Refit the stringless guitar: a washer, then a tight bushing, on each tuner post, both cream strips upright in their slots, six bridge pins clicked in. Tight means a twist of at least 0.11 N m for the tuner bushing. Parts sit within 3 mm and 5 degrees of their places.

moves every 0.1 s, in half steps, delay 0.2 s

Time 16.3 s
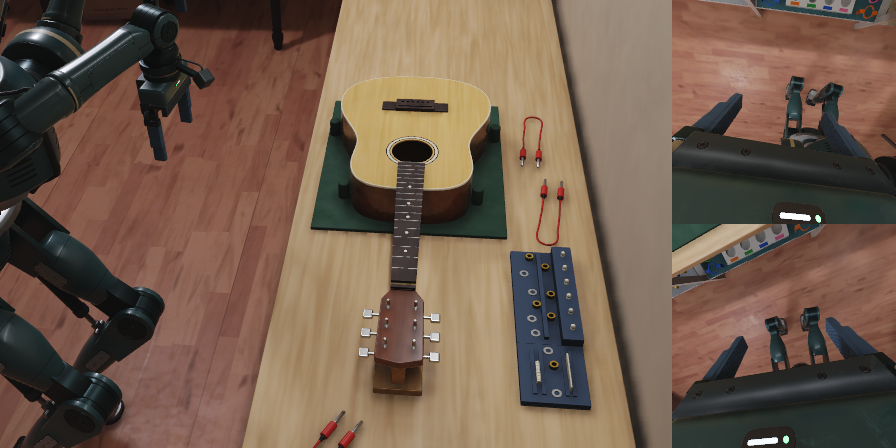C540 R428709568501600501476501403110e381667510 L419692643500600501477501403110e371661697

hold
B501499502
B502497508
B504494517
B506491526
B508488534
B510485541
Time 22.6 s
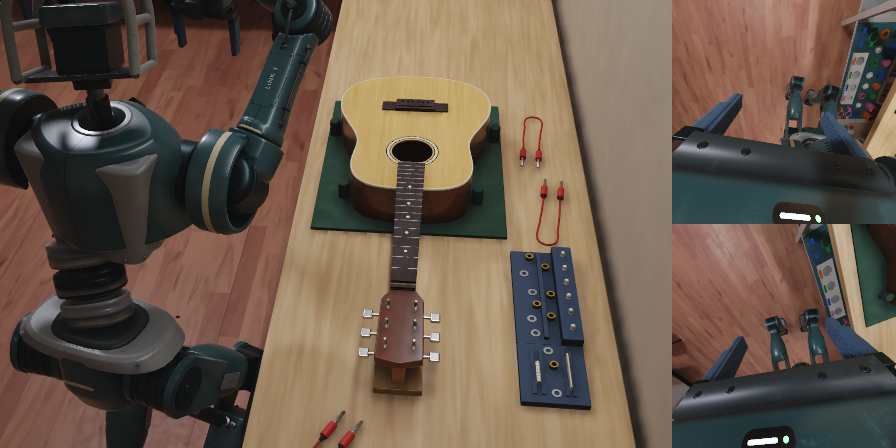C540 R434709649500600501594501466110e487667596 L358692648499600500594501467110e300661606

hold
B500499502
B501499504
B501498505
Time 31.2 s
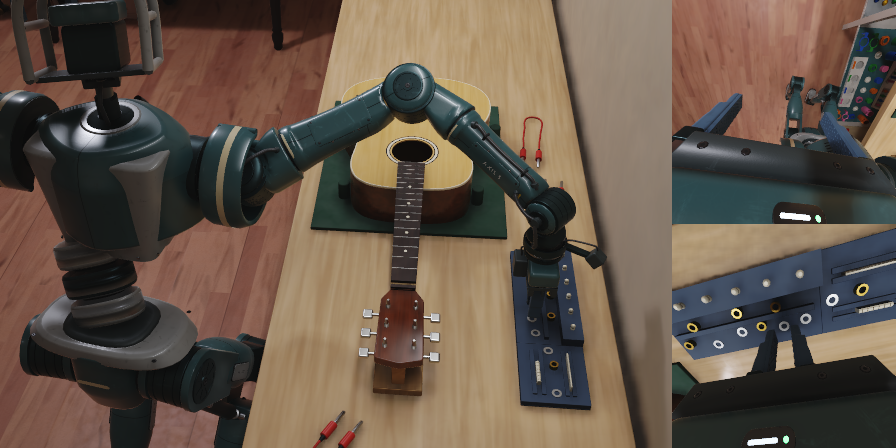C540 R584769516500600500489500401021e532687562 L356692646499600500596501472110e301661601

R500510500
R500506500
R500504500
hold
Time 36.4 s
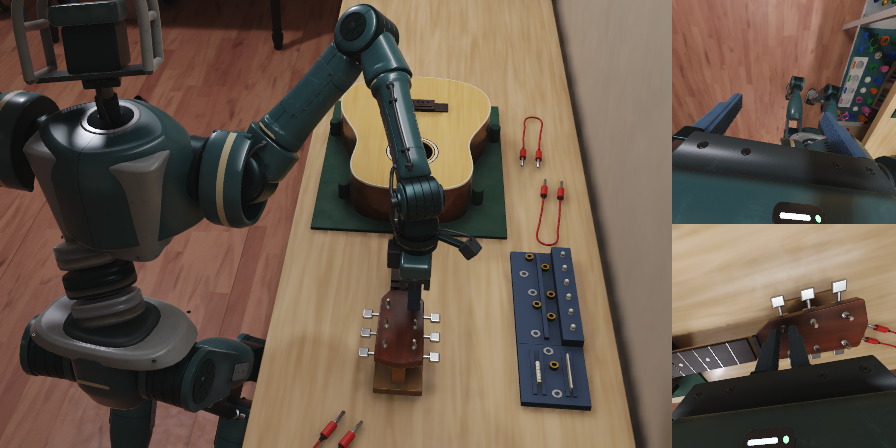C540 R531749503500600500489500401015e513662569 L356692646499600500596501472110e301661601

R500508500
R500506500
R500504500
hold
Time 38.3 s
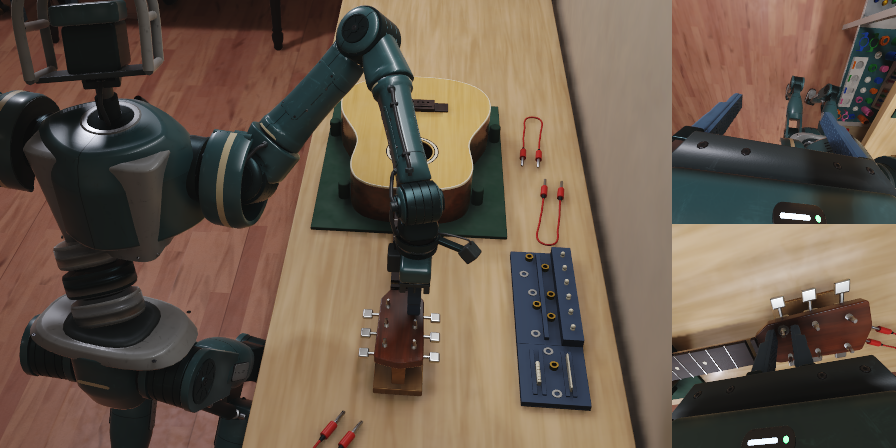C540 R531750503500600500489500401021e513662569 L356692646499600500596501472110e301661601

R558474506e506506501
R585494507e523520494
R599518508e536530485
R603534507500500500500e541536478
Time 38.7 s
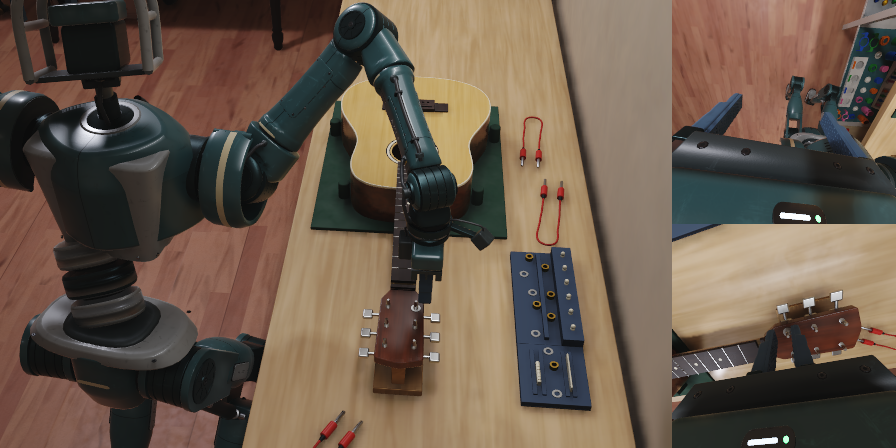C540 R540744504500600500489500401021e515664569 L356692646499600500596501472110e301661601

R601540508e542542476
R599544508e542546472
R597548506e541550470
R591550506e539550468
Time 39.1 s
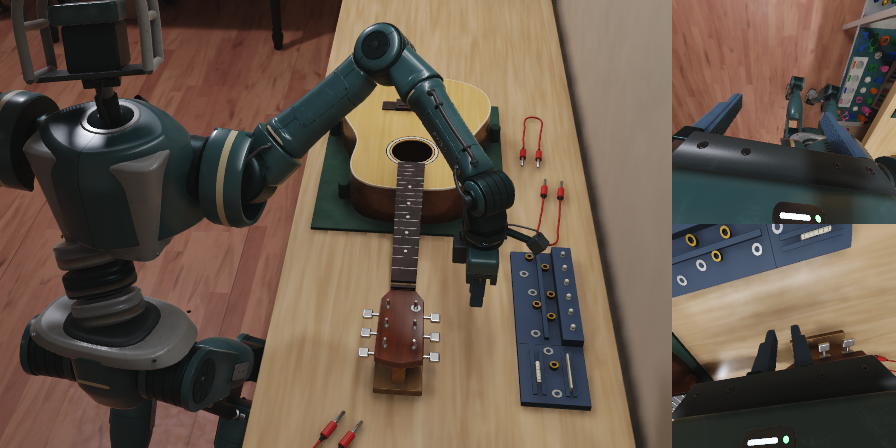C540 R562751506499600500489500401021e524673564 L356692646499600500596501472110e301661601

R582548505e533548468
R562538505
R539528503
R519514503
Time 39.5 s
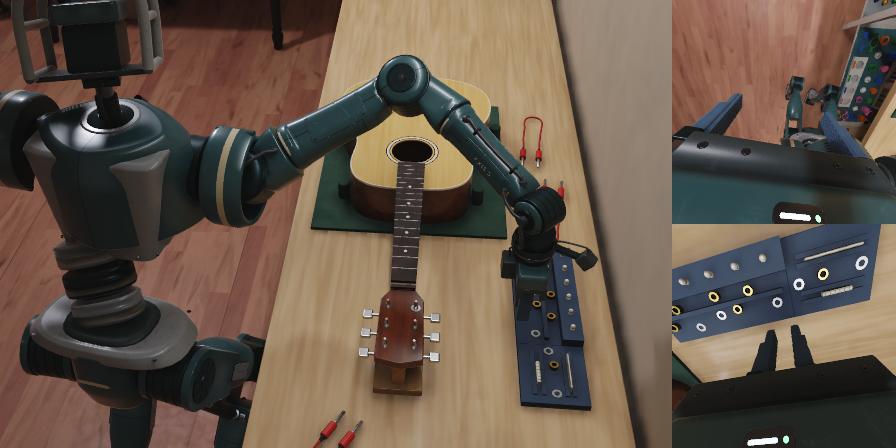C540 R581761507499600500489500401021e531683557 L356692646499600500596501472110e301661601

hold
hold
R500500500
R500504500
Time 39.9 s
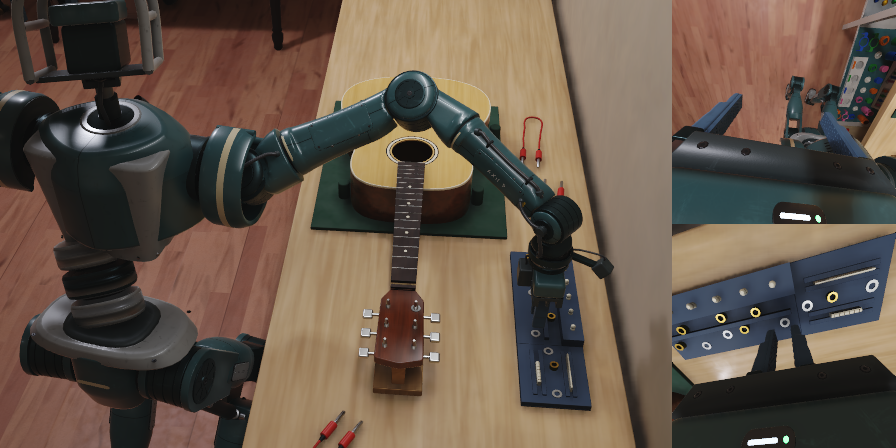C540 R584764507500600500489500401021e532685556 L356692646499600500596501472110e301661601

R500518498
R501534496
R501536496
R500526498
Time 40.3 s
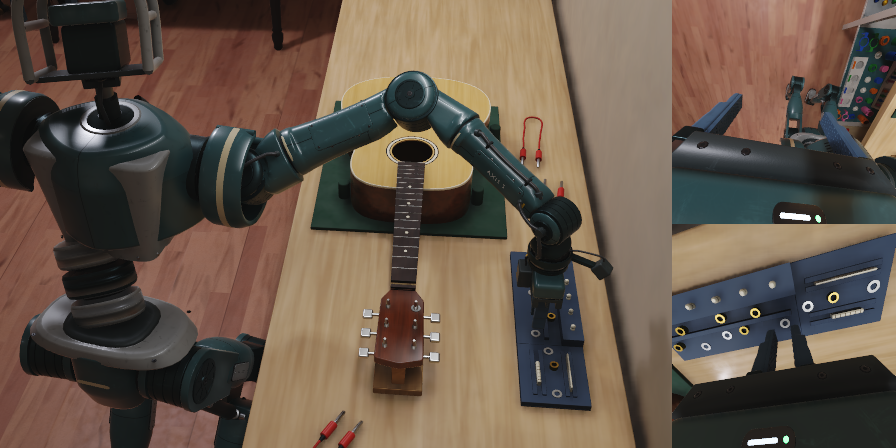C540 R584766507500600500489500401021e533687556 L356692646499600500596501472110e301661601

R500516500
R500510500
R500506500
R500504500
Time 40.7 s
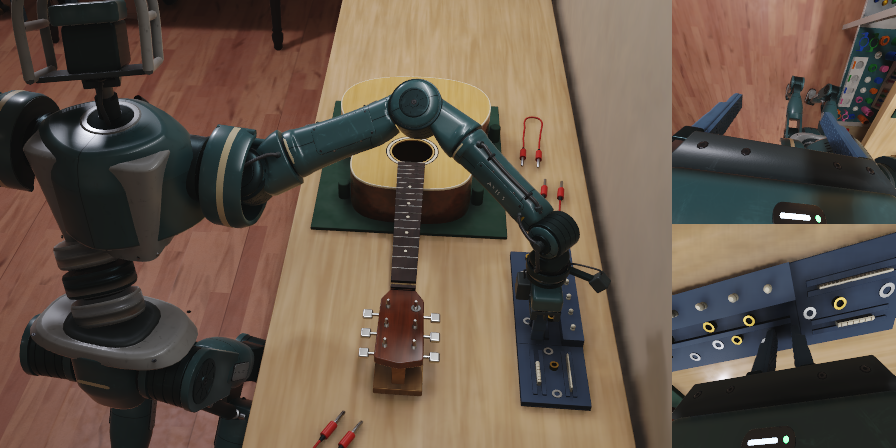C540 R584772507500600500489500401021e534689555 L356692646499600500596501472110e301661601

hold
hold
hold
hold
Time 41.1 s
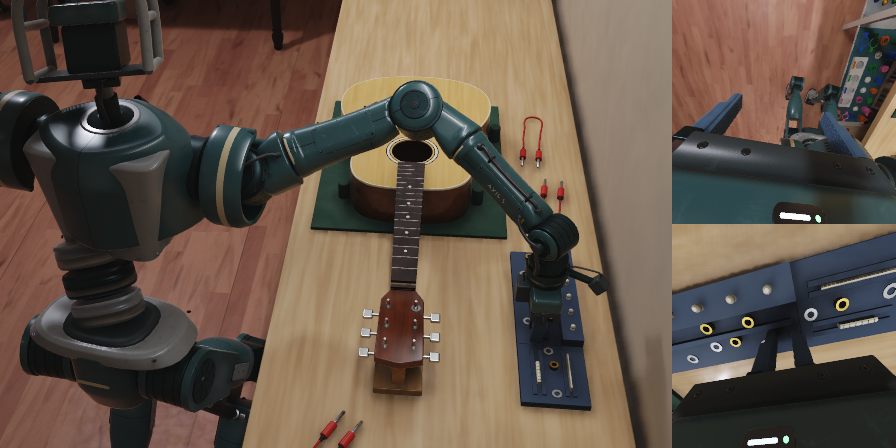C540 R584772507500600500489500401021e534689555 L356692646499600500596501472110e301661601

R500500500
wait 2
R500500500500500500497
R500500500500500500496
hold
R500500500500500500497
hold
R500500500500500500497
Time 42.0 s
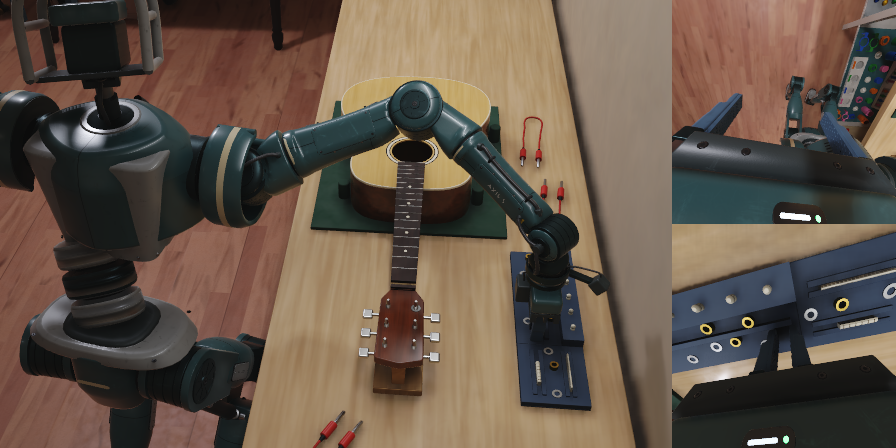C540 R584772507500600500489500401014e534689555 L356692646499600500596501472110e301661601

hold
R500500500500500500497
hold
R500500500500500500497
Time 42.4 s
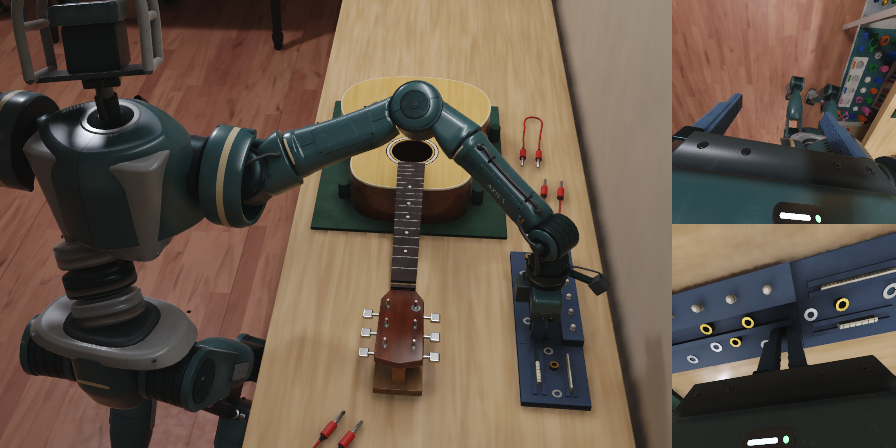C540 R584772507500600500489500401005e534689555 L356692646499600500596501472110e301661601

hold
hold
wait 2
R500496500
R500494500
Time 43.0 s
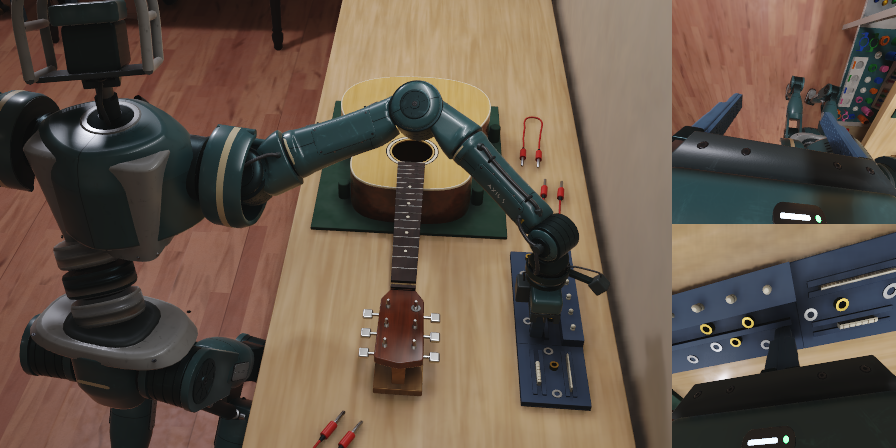C540 R584772507500600500489500401000e534689555 L356692646499600500596501472110e301661601

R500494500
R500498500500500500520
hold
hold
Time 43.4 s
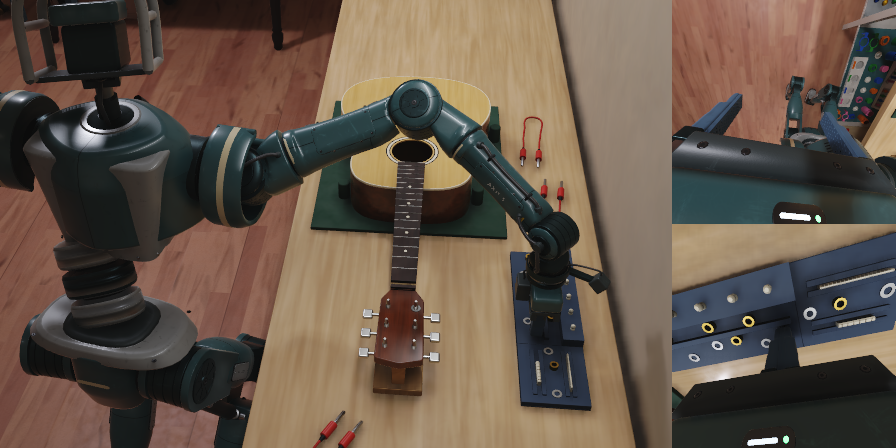C540 R584771507500600500489500401000e534688555 L356692646499600500596501472110e301661601

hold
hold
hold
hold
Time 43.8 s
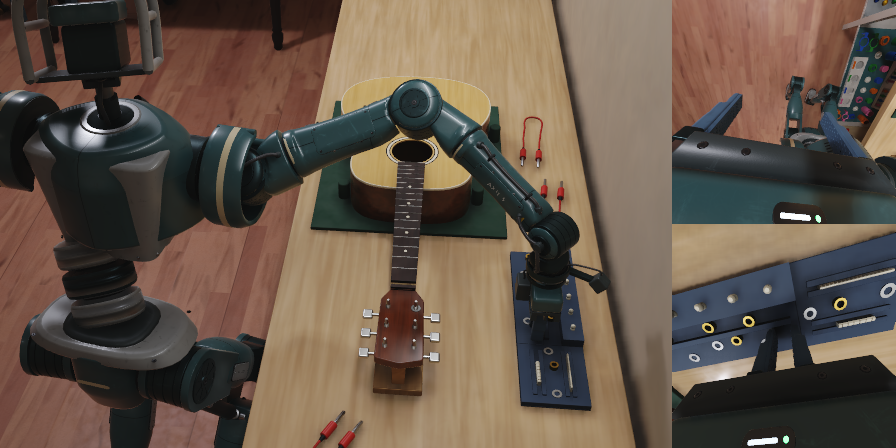C540 R584771507500600500489500401020e534688555 L356692646499600500596501472110e301661601

hold
R498488502
R498476509
R494466521e487476519
R491466530e484472525
R491476530e486478525
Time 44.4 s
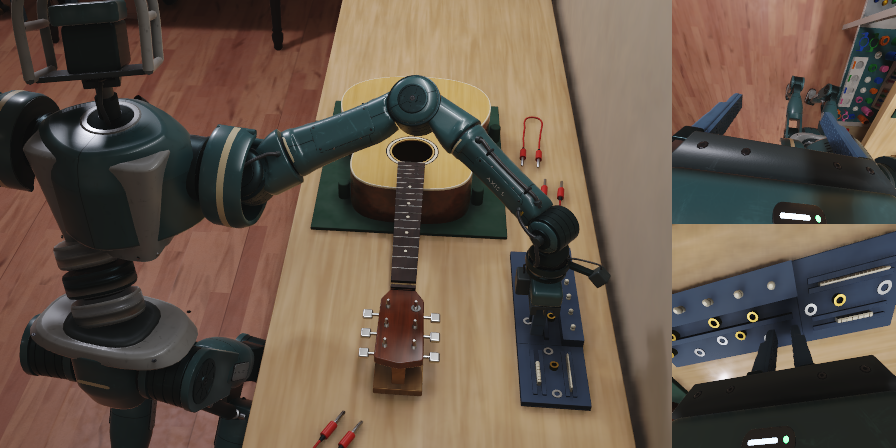C540 R584767509500600500489500401020e532686557 L356692646499600500596501472110e301661601

R493490526
R494498513
R499500504
hold
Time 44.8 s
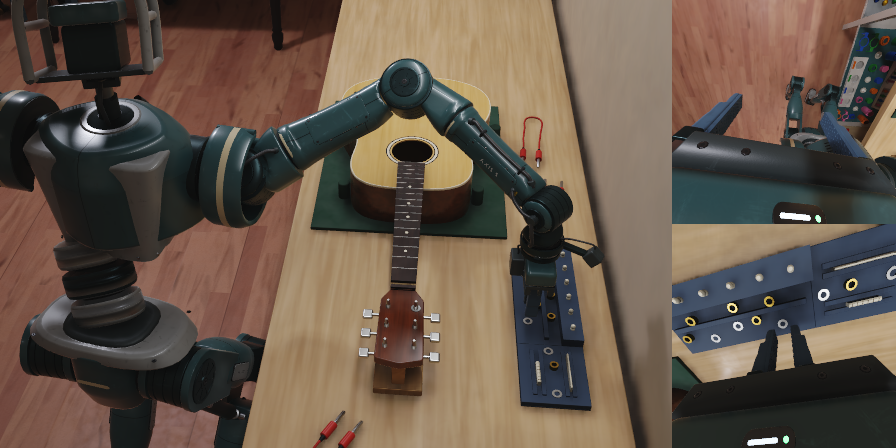C540 R582764514500600500489500401020e530682562 L356692646499600500596501472110e301661601

hold
R500518500
R500536500
R500536500
R500526500
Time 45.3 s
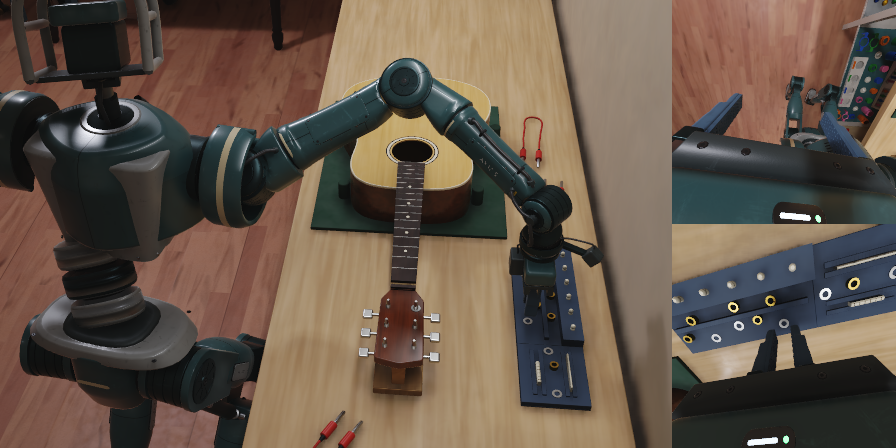C540 R582766514500600500489500401020e531684561 L356692646499600500596501472110e301661601

R500516500
R500512500
hold
R500504500
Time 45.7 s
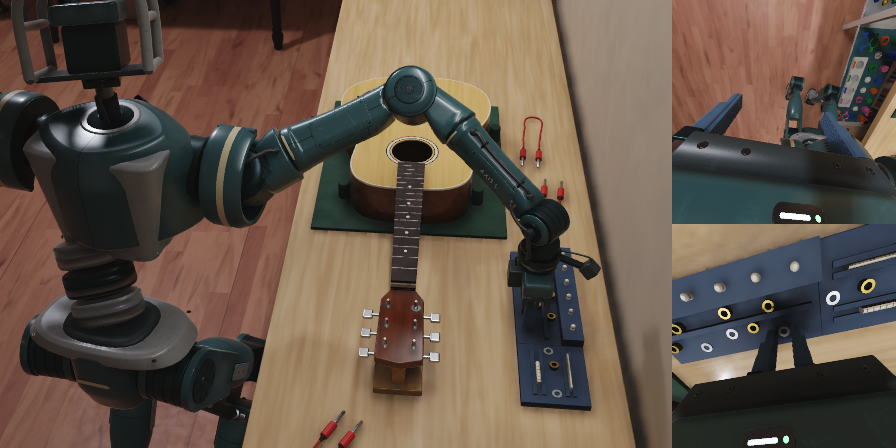C540 R582772514500600500489500401020e532686561 L356692646499600500596501472110e301661601

hold
hold
hold
hold
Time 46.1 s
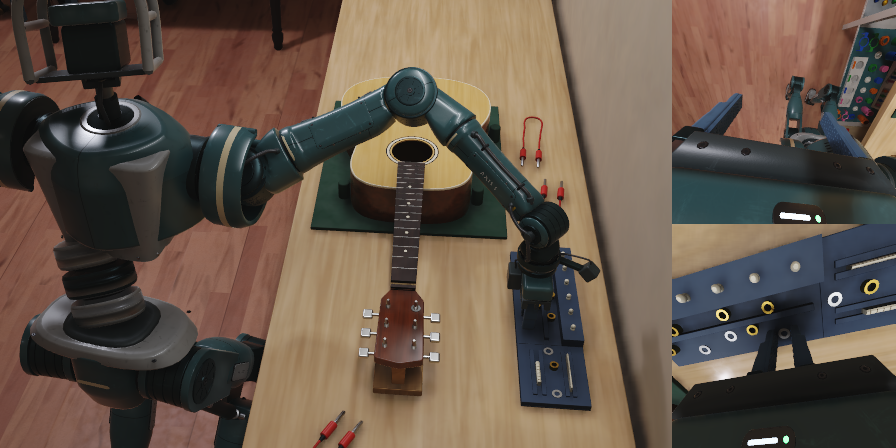C540 R582772514500600500489500401020e532686561 L356692646499600500596501472110e301661601

hold
hold
R500500500500500500497
R500500500500500500496
hold
hold
R500500500500500500497
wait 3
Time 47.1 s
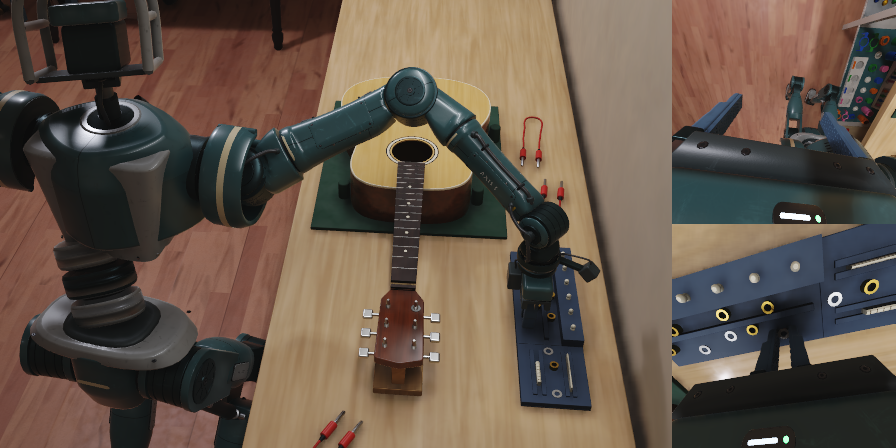C540 R582772514500600500489500401015e532686561 L356692646499600500596501472110e301661601

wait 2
R500484500
R498466498
R484452493e485472507
R465444486e479462508
R445442478e474456511
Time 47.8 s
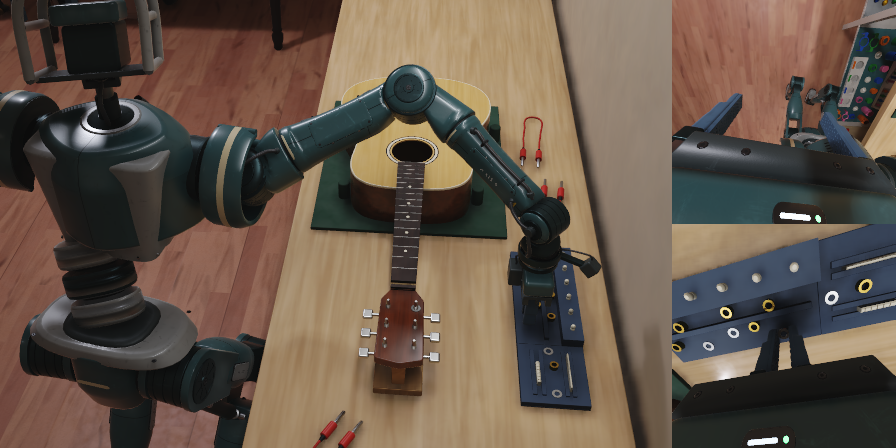C540 R582767514500600500489500401015e530683562 L356692646499600500596501472110e301661601

R431444470e472456511
R423448468e471456509
R418454466e471460507
R416458465e472464503
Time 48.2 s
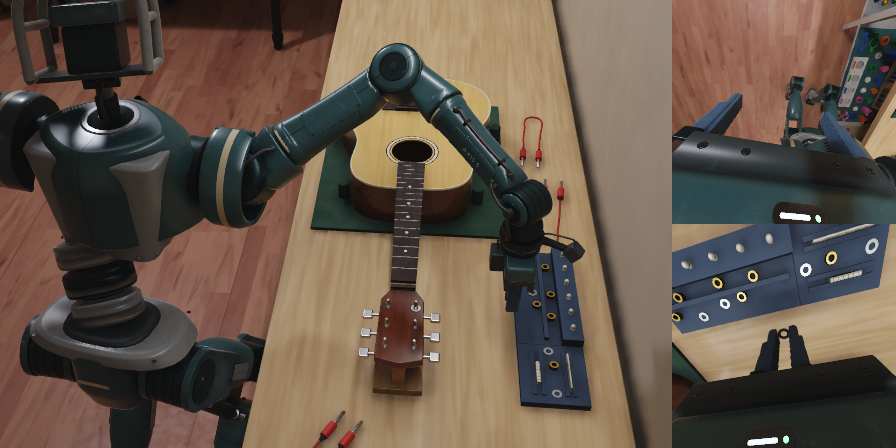C540 R569755508501600500489500401015e524673564 L356692646499600500596501472110e301661601

R416462465e473468499
R414466465e475470497
R414472465e479472494
R418480464e482476489
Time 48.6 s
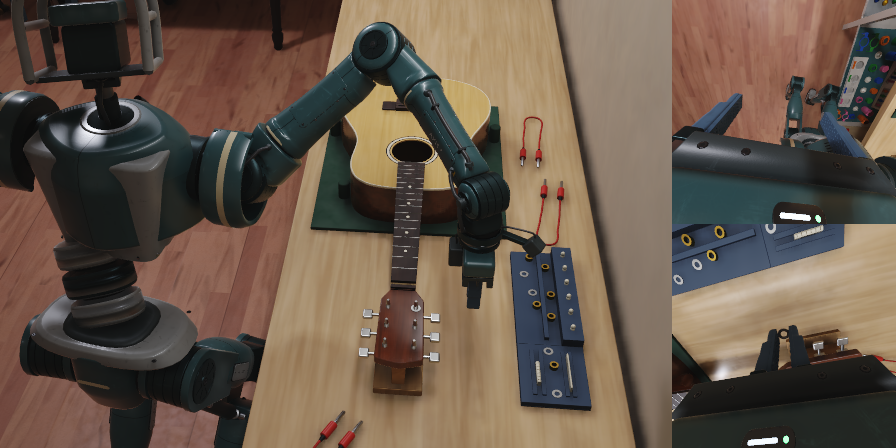C540 R553747502501600500489500401015e519667565 L356692646499600500596501472110e301661601

R427490469
R445502478
R467508486
R484508493
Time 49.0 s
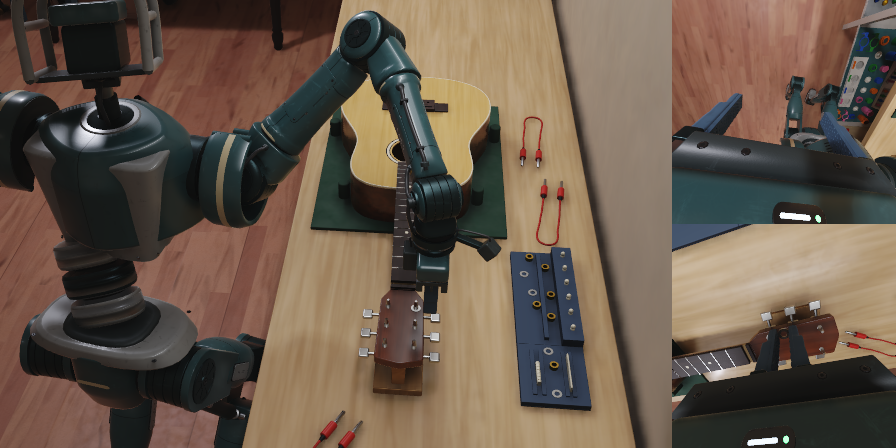C540 R533742494500600500489500401015e515661562 L356692646499600500596501472110e301661601

hold
hold
hold
R500510500
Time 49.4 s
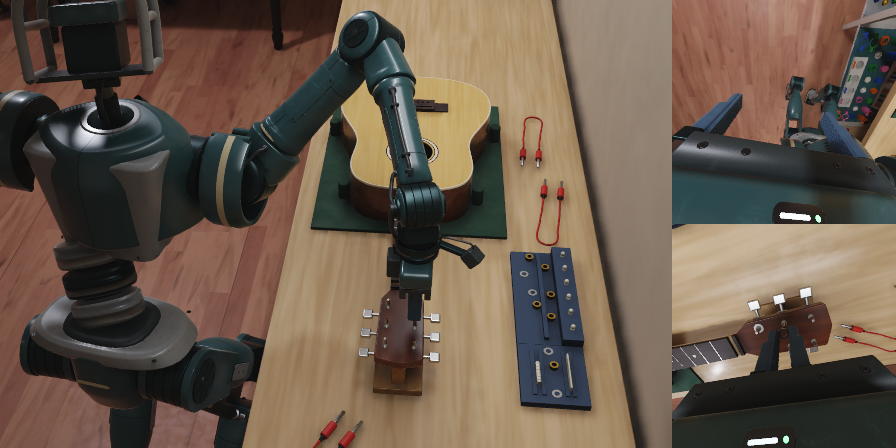C540 R530744493500600500489500401015e515661561 L356692646499600500596501472110e301661601

R500520500
R500522500
R500518500
R500514500
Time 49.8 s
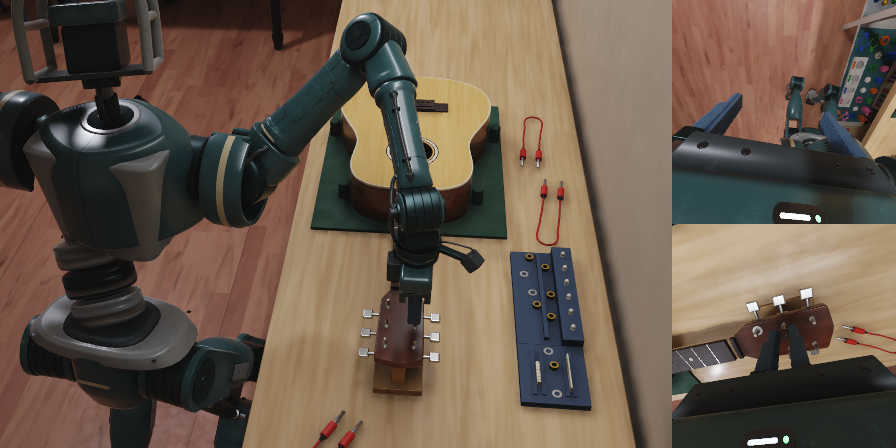C540 R530747493500600500489500401015e516662560 L356692646499600500596501472110e301661601

R500512500
R500512500
R500510500
R500508500
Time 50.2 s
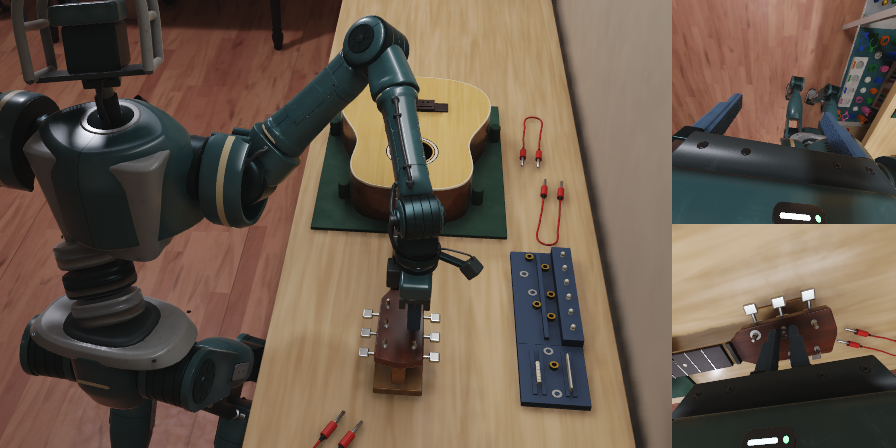C540 R530750493500600500489500401015e517662559 L356692646499600500596501472110e301661601

R500508500
R500508500
hold
R500502500
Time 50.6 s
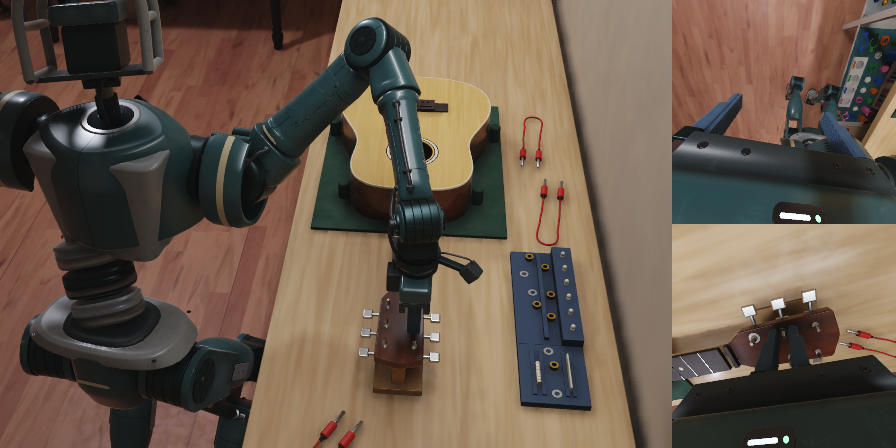C540 R530752493500600500489500401015e517663559 L356692646499600500596501472110e301661601

hold
hold
hold
R500500500500500500506
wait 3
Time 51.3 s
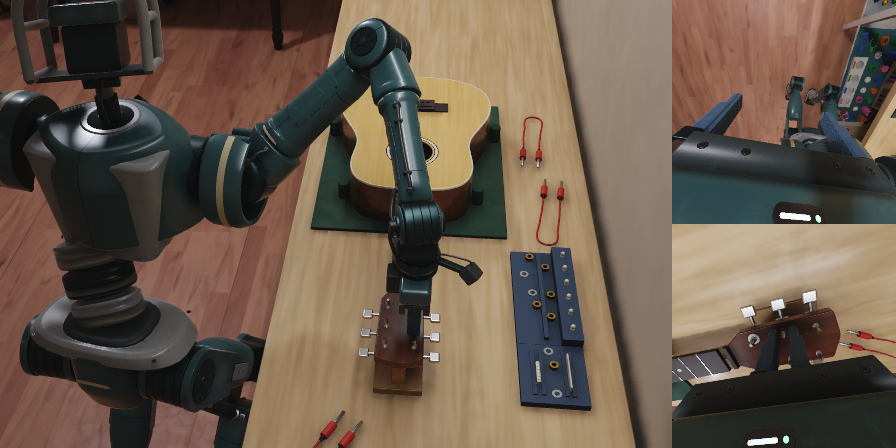C540 R530752493500600500489500401020e517663558 L356692646499600500596501472110e301661601

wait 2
R500492500
R500484500
R500476500
R504470501
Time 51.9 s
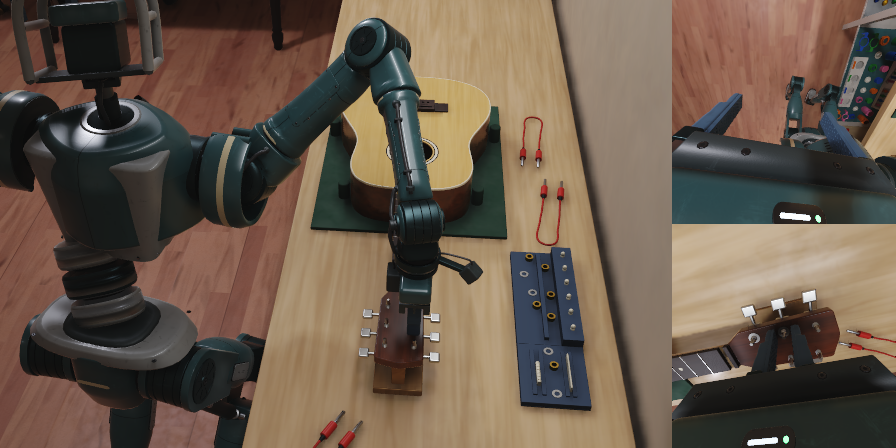C540 R530750493500600500489500401021e517663559 L356692646499600500596501472110e301661601

R527468501
R551472503e503502504
R574492507500498500500e513512495
R589510508500496500500e524524489
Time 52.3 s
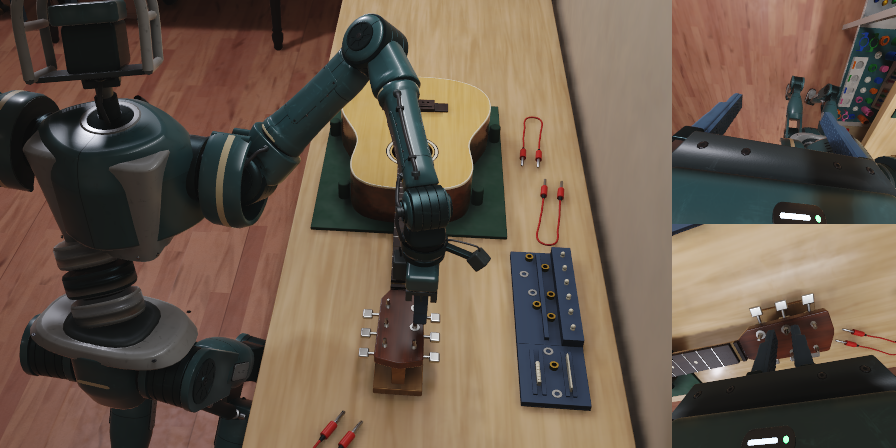C540 R536744493500600500489500401021e516662561 L356692646499600500596501472110e301661601

R595524507500494500500e530532484
R593530507500494500500e531534480
R591534508500494500500e532538476
R591536508500494498500
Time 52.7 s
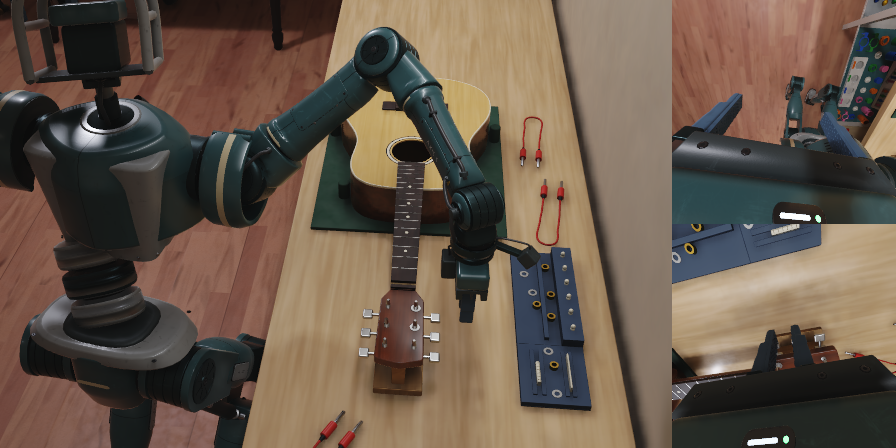C540 R556748495499600500493500400021e523669558 L356692646499600500596501472110e301661601

R591540506500494498500
R589542506500494498500
R582542505500494498500
R570540505500494498500
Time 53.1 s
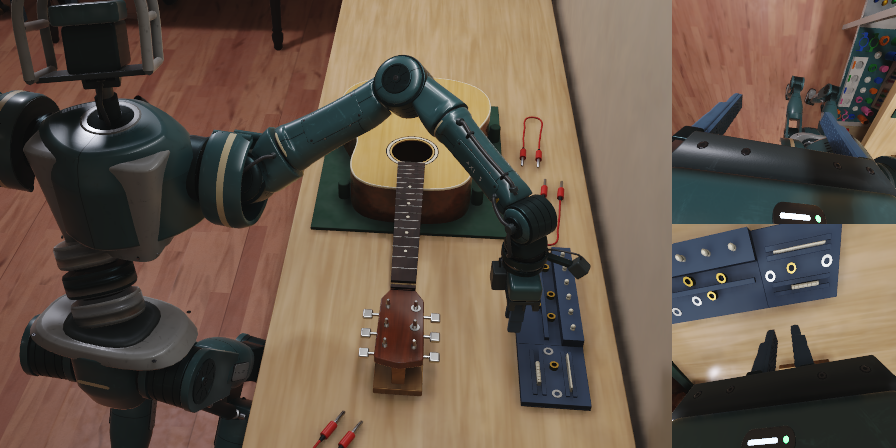C540 R576756496499600500497500400021e530679552 L356692646499600500596501472110e301661601

R551532503
R533522502502496498500e510522476
R516512501e503508485
Re501500496
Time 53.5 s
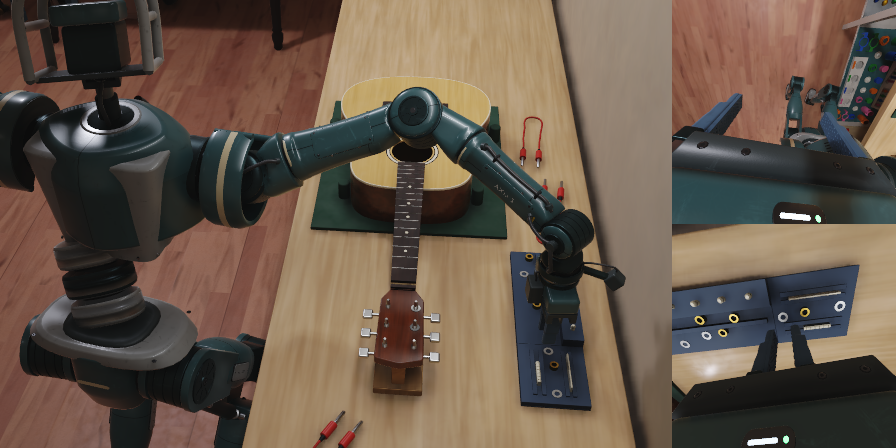C540 R587763497500600500501500400021e534688546 L356692646499600500596501472110e301661601

hold
hold
R500518498
R502534498498498500500
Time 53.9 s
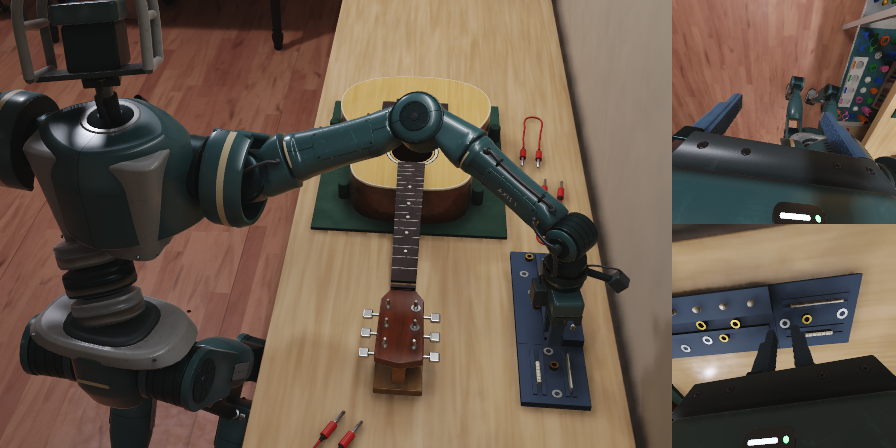C540 R588764497500600500501500400021e534688545 L356692646499600500596501472110e301661601

R502536498
R500526500500498500500
R498516500
R500510500
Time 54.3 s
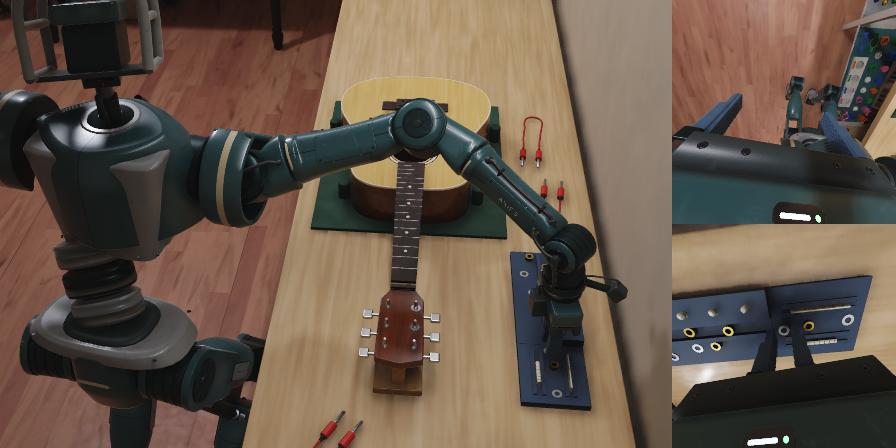C540 R588770497500600500502500400021e535691544 L356692646499600500596501472110e301661601

R500506500
R500504500
hold
hold
